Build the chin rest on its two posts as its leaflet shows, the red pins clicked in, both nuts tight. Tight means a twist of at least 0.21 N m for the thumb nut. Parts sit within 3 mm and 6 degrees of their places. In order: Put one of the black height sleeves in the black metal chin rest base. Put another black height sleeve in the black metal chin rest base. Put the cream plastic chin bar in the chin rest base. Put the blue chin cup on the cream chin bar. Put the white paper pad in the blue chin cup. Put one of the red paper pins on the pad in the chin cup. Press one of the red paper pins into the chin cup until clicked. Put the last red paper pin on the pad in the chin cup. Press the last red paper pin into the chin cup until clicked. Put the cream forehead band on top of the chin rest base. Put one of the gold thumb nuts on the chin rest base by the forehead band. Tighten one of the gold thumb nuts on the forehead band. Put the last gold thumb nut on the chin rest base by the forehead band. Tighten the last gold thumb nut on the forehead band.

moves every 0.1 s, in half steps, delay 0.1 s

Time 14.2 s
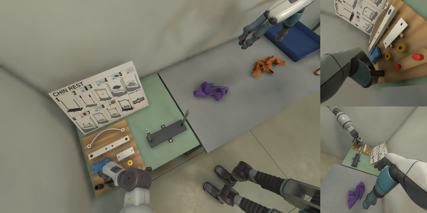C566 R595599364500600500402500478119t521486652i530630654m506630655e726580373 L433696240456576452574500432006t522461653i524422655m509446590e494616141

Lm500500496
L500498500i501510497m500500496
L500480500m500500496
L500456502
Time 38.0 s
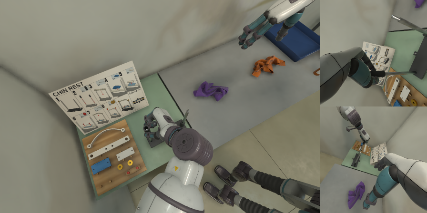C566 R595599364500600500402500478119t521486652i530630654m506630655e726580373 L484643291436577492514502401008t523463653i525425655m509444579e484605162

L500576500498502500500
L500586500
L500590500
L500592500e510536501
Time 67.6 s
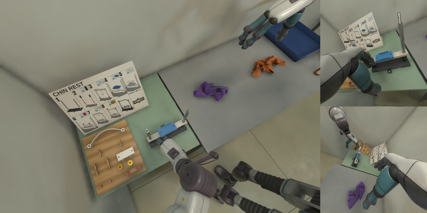C566 R595599364500600500402500478119t521486652i530630654m506630655e726580373 L508673271503600509576503436081t521492653i534391655m509391655e493608137

L453504470515466493500t500512500i500489499m500489499
L455504470515466493500t500511500i500491500m500489500
L455504470513468493500t500510499i500490500m500489500
L455506470513468493500t500508499i500492500m500491500
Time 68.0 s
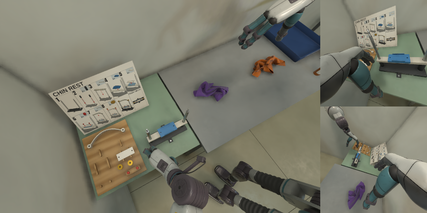C566 R595599364500600500402500478119t521486652i530630654m506630655e726580373 L498674265506597522590504458110t521508653i534377655m509377655e497605129

L453508472515466493500i500494499
L452510478516466495500e508488481
L449514486516466497500
L444518497514466497500
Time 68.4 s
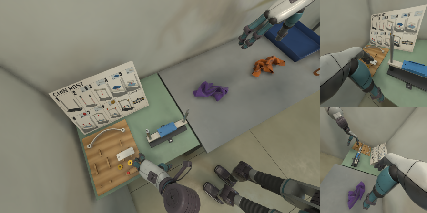C566 R595599364500600500402500478119t521486652i530630654m506630655e726580373 L488676260504594534598503482119t521513652i534370654m509370655e499603124

L440526507514466499500
L437532516514466503500
L436534522514466505500
L434534526516466505500e490546543
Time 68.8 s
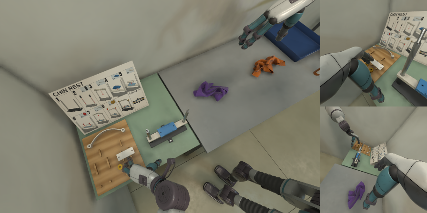C566 R595599364500600500402500478119t521486652i530630654m506630655e726580373 L474681263494589545600503507119t521513652i534370654m509370655e499610129

L434534526515464507500
L434534526515466507500
L440532525514468505500
L448528521512472505500
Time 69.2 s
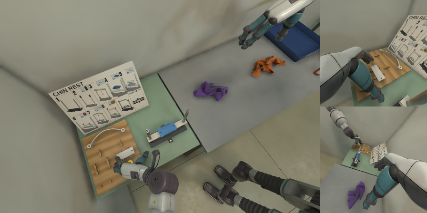C566 R595599364500600500402500478119t521486652i530630654m506630655e726580373 L459688268480583552595503532119t521513652i534370654m509370655e497620139

L459522518508478503500
L471516513506484503500e496520528
L485510507504490504500
L494502503
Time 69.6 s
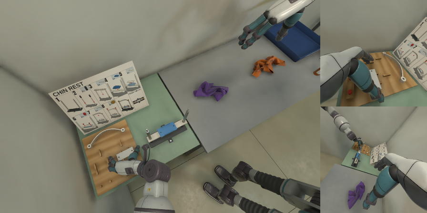C566 R595599364500600500402500478119t521486652i530630654m506630655e726580373 L450692272470579553589502546119t521513652i534370654m509370655e497626145

hold
L500500500
hold
hold
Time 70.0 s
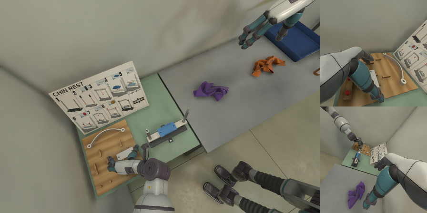C566 R595599364500600500402500478119t521486652i530630654m506630655e726580373 L450692272469579553588503547119t521513652i534370654m509370655e497626145

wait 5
Li497500500m499511500
Li493500500m498546489
Li491500500m499569461
Li492501499m500559442
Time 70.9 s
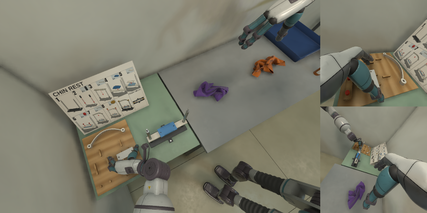C566 R595599364500600500402500478119t521486652i530630654m506630655e726580373 L450692272469579553588503547108t521513652i529370653m507401650e497626145

Li494501499m502530452
hold
Lm500501492
Lm500500497
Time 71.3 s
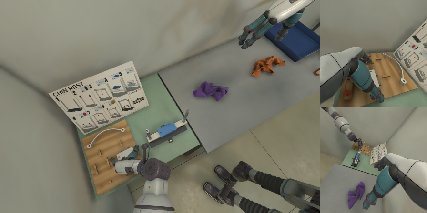C566 R595599364500600500402500478119t521486652i530630654m506630655e726580373 L450692272469579553588503547082t521514652i522376654m508446595e497626145

hold
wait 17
L498514500500500498500t500492501i499503500
L496528498t500492502i500503501
L498536498500500498500t500495501i500499500
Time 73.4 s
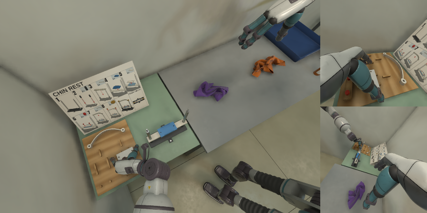C566 R595599364500600500402500478119t521486652i530630654m506630655e726580373 L450694272470579553588502547076t521509653i521380656m508446593e497627145

L500534500t500496501i500499499
L500528500t500495500i500501499
L500520498i500502499
Li500498498
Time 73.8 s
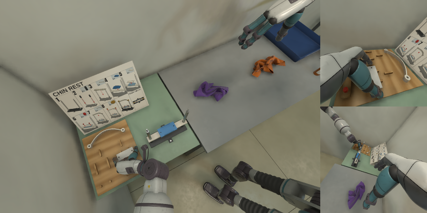C566 R595599364500600500402500478119t521486652i530630654m506630655e726580373 L449701272470579553588502547067t521503654i522385657m508446593e498630146

Lt500496500
L500500500t500496500i500493498
Lt500496500i500493499
Lt500496500
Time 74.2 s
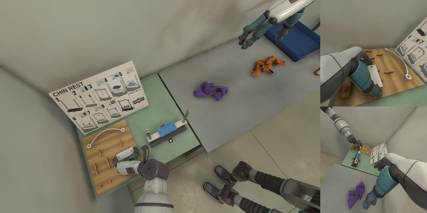C566 R595599364500600500402500478119t521486652i530630654m506630655e726580373 L449702271470579553588502547066t522498654i522379655m508446593e498630146

Lt500496500
hold
Lt500496500
hold
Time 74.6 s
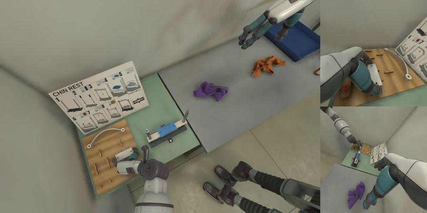C566 R595599364500600500402500478119t521486652i530630654m506630655e726580373 L449702271470579553588502547063t522494653i522376654m508446593e498630146

Lt500497500
Lt500497500
Lt500497500
hold
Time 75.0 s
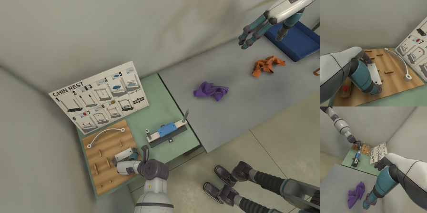C566 R595599364500600500402500478119t521486652i530630654m506630655e726580373 L449702271470579553588502547060t522491653i522376654m508446593e498630146

Lt500497500
L500498500
L500482500
L504462500t499500500i500504501e491480493
L518448494t500497500i500508502m500500498e493474487
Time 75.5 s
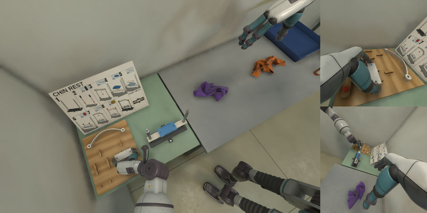C566 R595599364500600500402500478119t521486652i530630654m506630655e726580373 L449699271470579553588502547058t522489653i522376654m508446593e498628145

L537444489t500493500i500511503m500501496e496476480
L561446483t500492500e502480476
L578454477t500491500m500500496e504484476
L589456480i500507501m501500496e504490482
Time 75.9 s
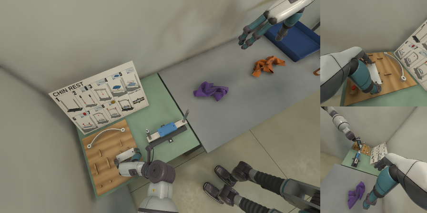C566 R595599364500600500402500478119t521486652i530630654m506630655e726580373 L459688268470579553588502547056t521489653i521379656m508446589e498623140

L591462486500498500500m501500496e505500492
L594466498m500500496e503512508
L595470510
L594478524t501492500m500500496
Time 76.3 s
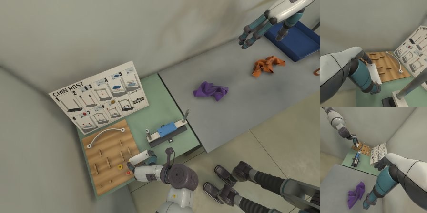C566 R595599364500600500402500478119t521486652i530630654m506630655e726580373 L479679266469579553588502548056t521489654i521379655m509446584e498625141

L593482534
L594490542m500500497e500558572
L591492548m500499498e503560584
L583492557e506562596
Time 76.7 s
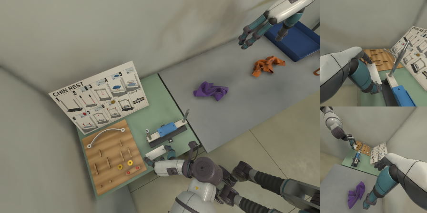C566 R595599364500600500402500478119t521486652i530630654m506630655e726580373 L499676273469579553588502548056t522489654i521379655m509446581e499637155

L572496566m500498498e511560601
L537502579e509546600
L504506586e504530588
L487510577500500498500e502516568
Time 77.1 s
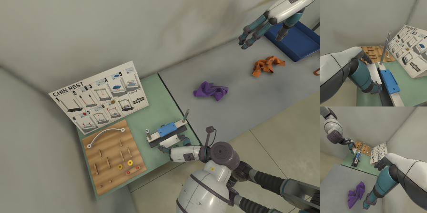C566 R595599364500600500402500478119t521486652i530630654m506630655e726580373 L511675288469579553588502548057t522489654i521379655m509444578e501647176

L481510562e500508548
L484510542
L490514523
L493508511
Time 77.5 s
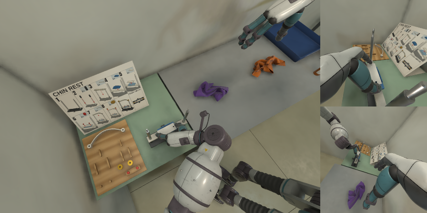C566 R595599364500600500402500478119t521486652i530630654m506630655e726580373 L507678300470580553588502548057t522489654i521379655m509444578e501649184

hold
hold
hold
hold
L502500498504500504500
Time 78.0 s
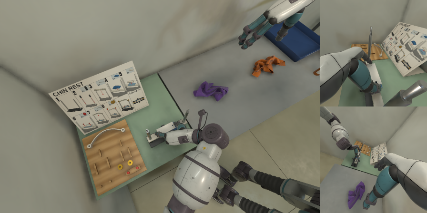C566 R595599364500600500402500478119t521486652i530630654m506630655e726580373 L507678301470579553588501548057t522489654i521379655m509444578e501649184

L504504498508502505500
L502508498507502505500
L500508498
L500510498
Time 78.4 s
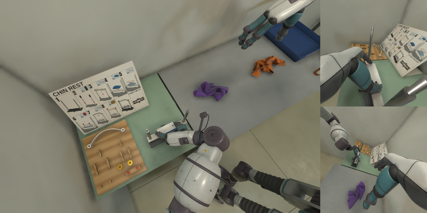C566 R595599364500600500402500478119t521486652i530630654m506630655e726580373 L507679301468576556588502547057t522489654i521379655m509444578e502650182

L500510500
L500508500
L500506500
L500506500
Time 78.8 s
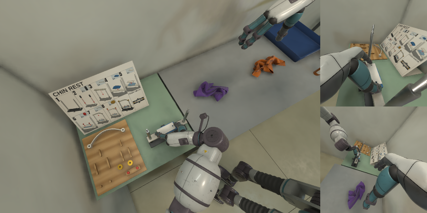C566 R595599364500600500402500478119t521486652i530630654m506630655e726580373 L507680301468576557588502547057t523489654i521379655m509444578e502650181

Lt498492500
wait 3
Lt498496500i500504501
Lt500501500i500501500
Li500499500
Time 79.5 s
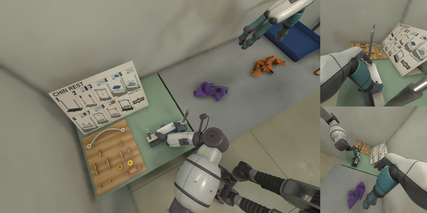C566 R595599364500600500402500478119t521486652i530630654m506630655e726580373 L507681301468576557588502547057t524489654i521378655m509444578e502650181

Lt500501500
Lt499501500i500499500
Lt499502500
Lt498506500i500496499
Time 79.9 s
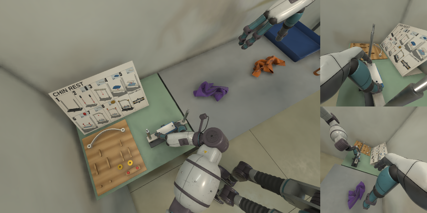C566 R595599364500600500402500478119t521486652i530630654m506630655e726580373 L507681301468576557588502547059t525490654i521377655m509444578e502650181

Lt498507500i500497499
Lt498507500
Lt498504500i500501500
Lt497505500m500501504
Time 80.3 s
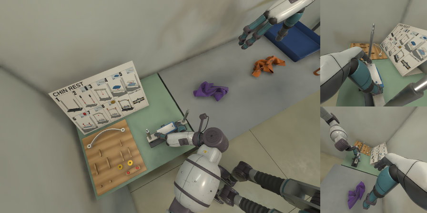C566 R595599364500600500402500478119t521486652i530630654m506630655e726580373 L507681301468576557588502547066t524497654i521376654m509444578e503651181

L500496500t498506500m500501507
L502484496t499507499i500497499m500500507e492490503
L503464488498502498500m500500508e486482499
L511458467496504496500i500497499m500500507e486478477
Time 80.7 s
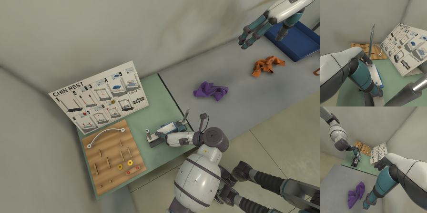C566 R595599364500600500402500478119t521486652i530630654m506630655e726580373 L507679300468576556588502547071t522503653i521380655m509445585e501649181

L523470440493510495500t500501500i500498499m500501506e487474449
L523482420487516493500t500495500i500500499m500501504e485464425
L517494414479522494500t500492500i500502499e484452413
L502498428476526496500t500489500i500504498e483442421
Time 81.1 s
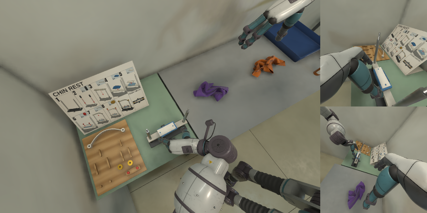C566 R595599364500600500402500478119t521486652i530630654m506630655e726580373 L512673287476581553592502539067t522502653i522384656m509446593e498641167

L486502451474526496500t500489500i500503498
L473504470472526496500t499489500
L468502481472526498500t500488500i500503499
L468504481472526500500t500489500i500507500
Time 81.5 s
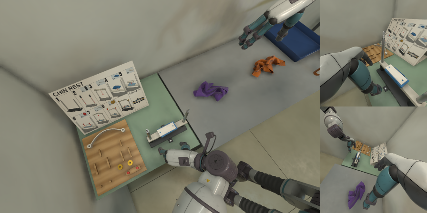C566 R595599364500600500402500478119t521486652i530630654m506630655e726580373 L509674276486591539598506519052t522489653i522388655m509446593e494630156

L470504481472526500500t500490500i500510500
L468504481472526500500t500491500i500511500
L468504481472526500500t500492500i500511500e486456481
L468504481472526500500t500492500i500511500
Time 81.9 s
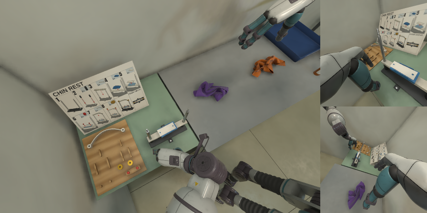C566 R595599364500600500402500478119t521486652i530630654m506630655e726580373 L502675271492597521600509498034t522477653i522400655m509446593e492621152

L470504481474526498500t500492500i501511500
L470506483474526498500t500492500i501511500
L468506481472526500500t500498500i501506500
L468508481472526502500t500498500i500505500
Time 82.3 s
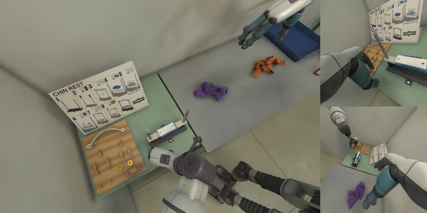C566 R595599364500600500402500478119t521486652i530630654m506630655e726580373 L496677266494600501597506477018t522468653i523413655m509446593e490614149

L468510483474526504500
L467512487477526508500t501494499i501508499m500500498
L465516487479528512500t500499500i500502500m499500500
L465522487481530514500t500496499i501505499m500500499e499484490
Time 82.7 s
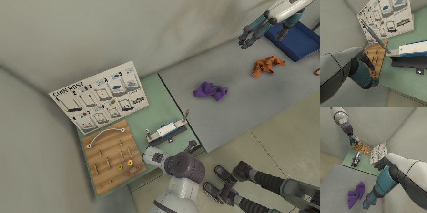C566 R595599364500600500402500478119t521486652i530630654m506630655e726580373 L488679262488598483591504458012t522465653i523419655m509446592e489611148

L463524489483528518500t500491498i501509498m500500497
L463526491485528517500t500501500i500499500m500500501
L465528491487530517500i499496501
L463526489488530519500t499506502
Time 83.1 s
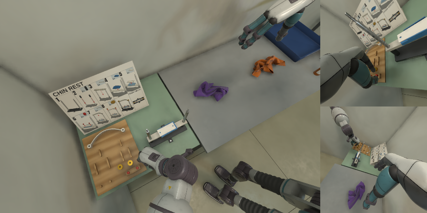C566 R595599364500600500402500478119t521486652i530630654m506630655e726580373 L480684259472593475578507438006t522461652i524423654m509446591e490609146

L465526489486530519500
L467526489487526517500
L471522491489522515500
L477518492491518511500
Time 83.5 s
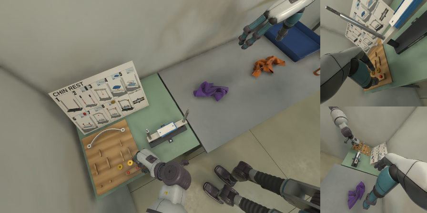C566 R595599364500600500402500478119t521486652i530630654m506630655e726580373 L471689257455585473563509423013t521466654i523419655m508446593e491609143

L484512495495514508500
L490506497498508504500
L496502498500504502500
hold
